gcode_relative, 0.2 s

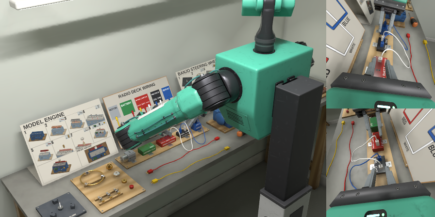R 608 -109 65, -1 71 -70, 100 1 0, 28. L 606 39 69, 2 -78 -63, -100 -2 0, 28. Base. Camera -846 1154 1202, 70 -53 -48, -61 -79 -3

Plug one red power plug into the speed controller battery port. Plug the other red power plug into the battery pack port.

T1 G91 G1 X-10.0 Y-3.0 Z24.1
T2 G91 G1 X-12.3 Y3.5 Z25.5
